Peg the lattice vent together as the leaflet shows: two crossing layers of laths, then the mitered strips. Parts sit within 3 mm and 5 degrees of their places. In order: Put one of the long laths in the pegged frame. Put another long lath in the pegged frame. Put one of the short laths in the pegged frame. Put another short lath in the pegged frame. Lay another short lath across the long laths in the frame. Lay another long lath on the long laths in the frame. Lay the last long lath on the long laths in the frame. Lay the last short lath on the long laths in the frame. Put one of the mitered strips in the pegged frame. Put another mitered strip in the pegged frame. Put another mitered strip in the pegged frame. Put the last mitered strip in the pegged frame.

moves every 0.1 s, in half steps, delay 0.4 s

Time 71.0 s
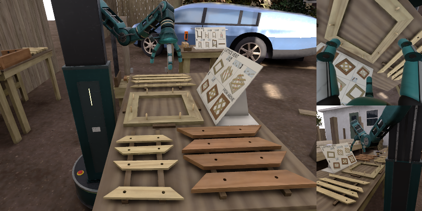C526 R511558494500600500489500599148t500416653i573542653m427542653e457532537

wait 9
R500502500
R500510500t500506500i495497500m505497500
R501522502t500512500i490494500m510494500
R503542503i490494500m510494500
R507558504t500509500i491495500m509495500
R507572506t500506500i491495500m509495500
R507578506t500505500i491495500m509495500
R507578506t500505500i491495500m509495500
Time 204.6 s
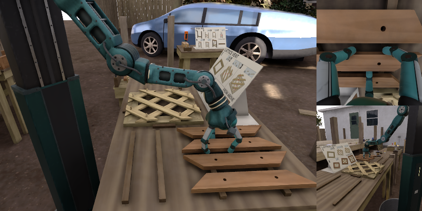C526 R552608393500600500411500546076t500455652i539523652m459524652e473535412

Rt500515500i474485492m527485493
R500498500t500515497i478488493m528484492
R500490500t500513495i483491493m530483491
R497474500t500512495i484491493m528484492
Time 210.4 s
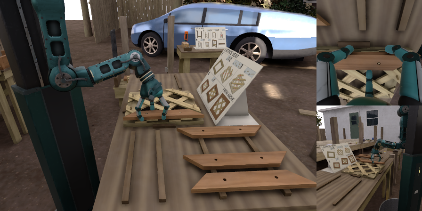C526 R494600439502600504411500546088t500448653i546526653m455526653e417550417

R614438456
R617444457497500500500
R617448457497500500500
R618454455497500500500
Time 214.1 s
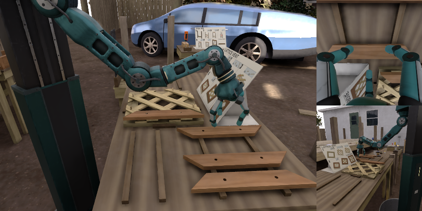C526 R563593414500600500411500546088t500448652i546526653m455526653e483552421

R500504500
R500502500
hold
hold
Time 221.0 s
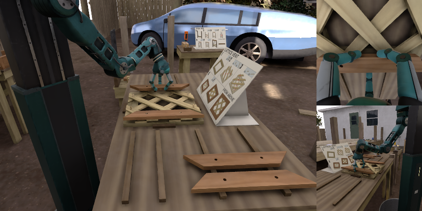C526 R502600515498600504411496545059t500469648i526515650m456526653e454556466

Rt500506498i490494497m528484493
R500502500t500504499i493496498m525485494
R500508500t500503499i494497498m524486495
R500510500t500498501i499500500m518489497
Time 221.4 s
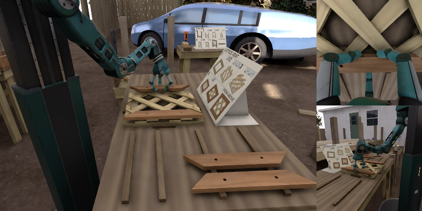C526 R502601515498600504411496545059t500469648i526515650m456526653e453556466

R500508500t500488503i510506502m508495499
R500506500t500481505i517510503m501500500
Rt500481504i518510502m499500500
R500504497i516509501
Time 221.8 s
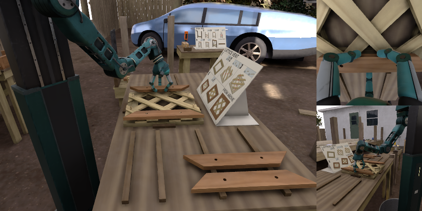C526 R502602515498600504411496545060t500468648i527515650m456526653e453556466

Rt500496500i514508501
Rt500500499i511506500
Ri509505500
R497504497t500501500
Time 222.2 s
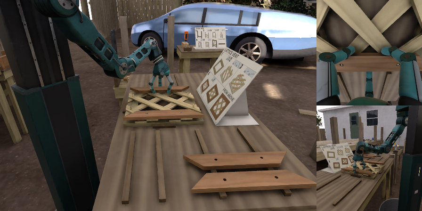C526 R503602516498600504411496545082t500449653i539523652m455526653e453556466

R497494497
R499482493i502501500
R509466475500502500500i496498501m501499499
R518458449500504500500i494496501
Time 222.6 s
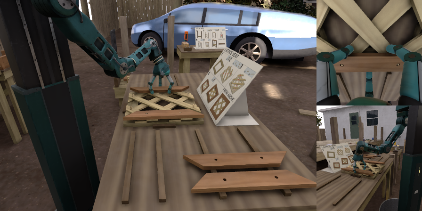C526 R503603515497600504411496545091t500448652i549528652m455526653e454556466

R530464416500508500500
R538472390499510499500i496498500
R544480376497512500500m500500501
R546484375497512500500
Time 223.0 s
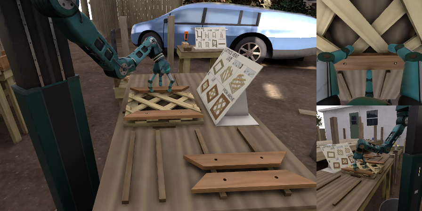C526 R504598512498600504411496546092t500448653i550529652m455526652e454556465

R544490373497514500500
R544492373497518500500
R544492373497520500500
R546492375499520499500
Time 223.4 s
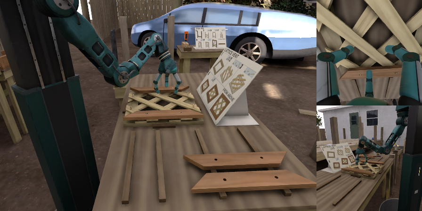C526 R512592489498600504415497552088t500448653i545526653m455526652e456561455

R544494373499522499500
R544498373497526500500
R544500373497530500500
R546502375497532500500
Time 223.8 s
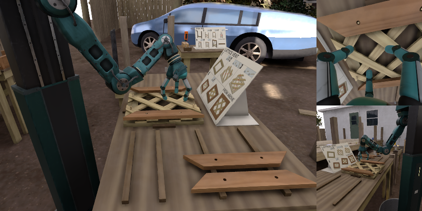C526 R521590463499600503422497563087t500448653i545526653m455526653e459565443

R546502375497534500500
R546504375496536499500
R544506373496538499500
R544508373497540500500
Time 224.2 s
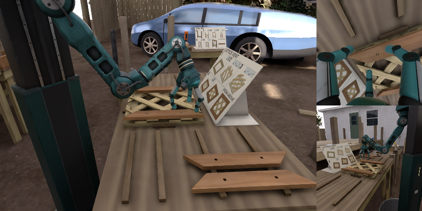C526 R531590436499600503436497577087t500448653i545526653m455526653e464565433

R546510375499542499500
R544512376499542499500
R540516386496540499500
R535516402496536499500
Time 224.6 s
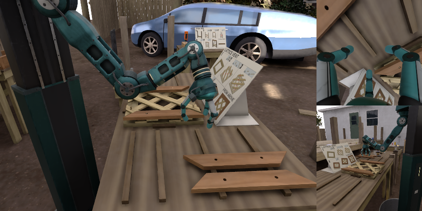C526 R541591410499600501458498591087t500448653i545526653m455526653e472561424

R524516435497524500500
R513512465499512499500
R506508489
R501502499499502499500
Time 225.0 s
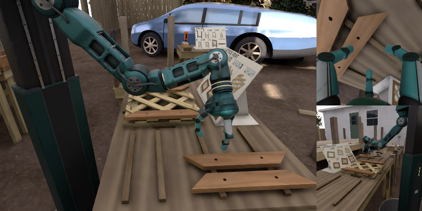C526 R549594385500600501487499599087t500448653i545526653m455526653e482552413

R500502503
hold
hold
hold
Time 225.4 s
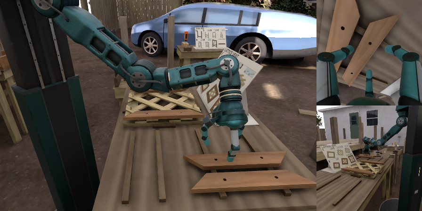C526 R552596378500600500495500600087t500448653i545526653m455526653e487547408

R500510500
R499520501
R499534501
R501540501
R500534500
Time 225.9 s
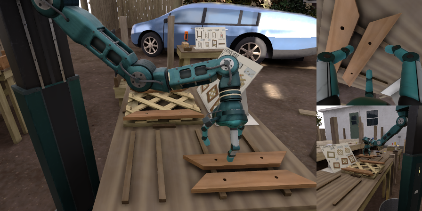C526 R552597378500600500496500600087t500448653i545526653m455526653e487547408

R500522500t500503500i498499500m502499500
R500516500i497498500m503498500
R500514500t500508499i490494499m510494499
R500510500t500504500i497498500m503498500
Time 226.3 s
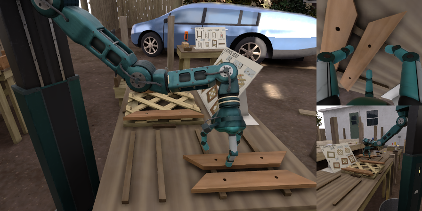C526 R552603379500600500496500600087t500448653i545526653m455526653e487548408

R500506500t500499500i496497499m504497498
R500504500t500498500i496498496m499500500
R500504500t500499500
Ri495497493
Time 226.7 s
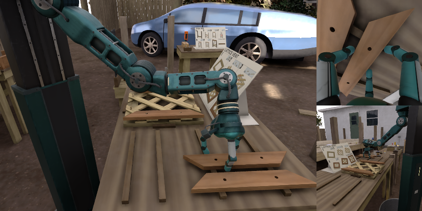C526 R552607379500600500496500600080t500451653i542524652m459524653e487548408

Rt500506499i494497500m508495498
Rt500515497i487492499m518490495
Rt500522495i481489497m525485491
Rt500522495i481489495m520488493
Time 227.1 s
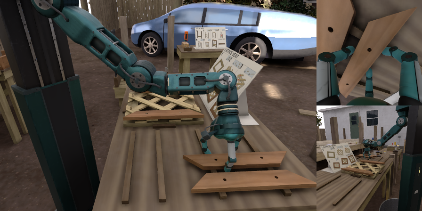C526 R552608379500600500495500600075t500451652i537521649m461523652e486548408

R500496500t500524495i484490494m516490494
R500490500t500523496i489492496m510493496
R497474500i490491496m510492496
R493458501500498500500i490491496m509492496
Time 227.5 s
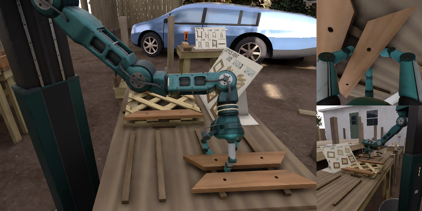C526 R552608379500600500496500600065t500451652i531518649m468518650e487548408

R470446509500492500500i491490496m509491496
R443444519500484500500i491489496m509490496
R415450530500476500500i492489496m508490496
R396456537500470500500i492488496m508489496
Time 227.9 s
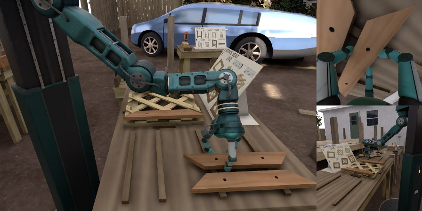C526 R552606379500600500496500600061t500450652i528516648m472516649e486548408

R386464546500464500500i492487496m507489496
R383468555501460501500i493487496m507488496
R390474570501456501500t500524495i493487496m507488496
R401480585501452501500i494486496m506488496
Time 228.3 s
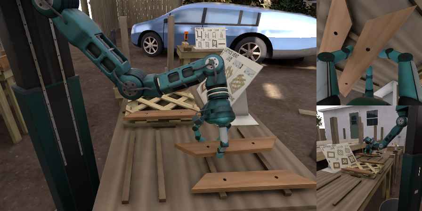C526 R542595382500600500485500599061t500450652i528516648m472516649e477557411

R419490603501448501500i494486496m506488496
R436498618501448501500i495486496m505488496
R450506627501448501500i495486496m505487496
R458512629501448501500i495485496m504487496
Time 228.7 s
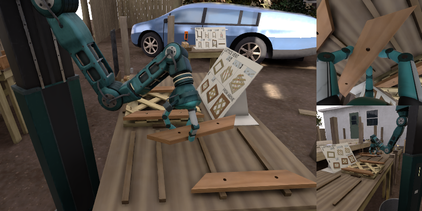C526 R518588393501600500459500591061t500450652i528516648m472516649e457569416

R454514628501448501500i496485496m504487497
R447514624501450501500i496485496m503487497
R432512616503450500500i496486497m503486497
R421508611503452500500i496486497m503486497
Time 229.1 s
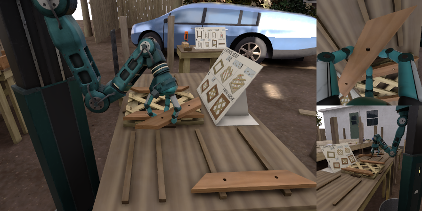C526 R504587416501600500429501570061t500450652i528516648m471517649e443574422

R409506602503454500500i496486497m503486497
R401506596501454501500i496486497m503486497
R401508582503458503500i496486497m503486497
R410510571503464503500i496486497m503486497
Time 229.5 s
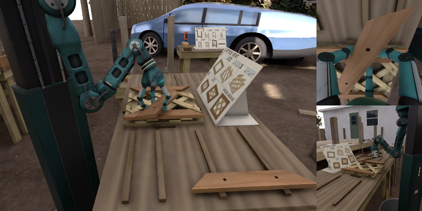C526 R492590441500600499408501540061t500450652i528516648m471517649e433575425

R434512550503474503500i496486497m503486497
R463512531501484501500i496486497m503486497
R486508514t500523496i485491494m515491494
R494506506
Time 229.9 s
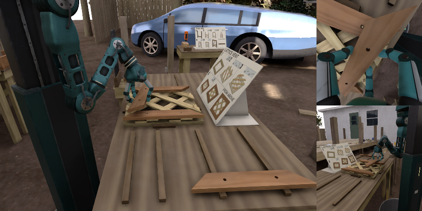C526 R473591461501600499400501509061t500450652i528516648m471517649e425576422

R499502501504500501500
hold
hold
hold
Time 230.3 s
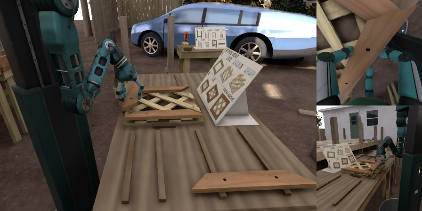C526 R463593468500600499400500496061t500450652i528516648m471516649e424576420

R500504500501500499500
R497510500503500497500
R493516498503500497500
R493518498504500496500
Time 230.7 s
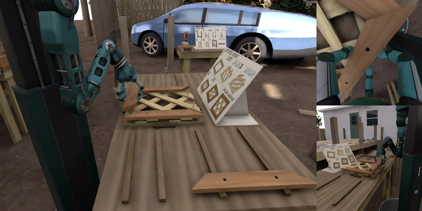C526 R463594468500600500400500496059t500449652i527516647m473516649e424576419

R496516499
R497514500
R500512500
R500512500
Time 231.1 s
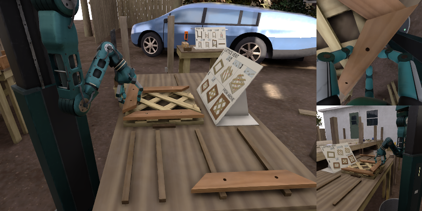C526 R462596468501600502400501496059t500449652i527516647m473515649e423576417

R500510500
R499506499
hold
hold
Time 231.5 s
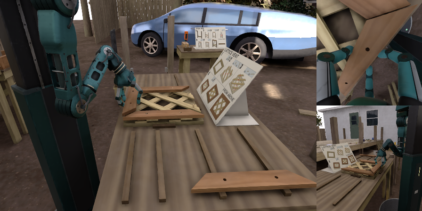C526 R462599468502600503400502496059t500449652i527515647m473515649e421576413

R501500501
hold
Rt500523496i489494496m511494496
R500502500t500521497i492495497m508495497
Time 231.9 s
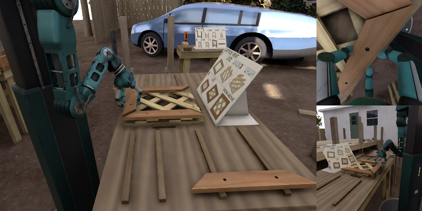C526 R462600468502600503400502496059t500449652i526515647m474515648e421575412

R500504500t500519497i494496498m506496498
R500508500t500518497i495497498m505497498
R500510500t500513499i497498499m504498499
R500508500t500504500i499499500m501499500
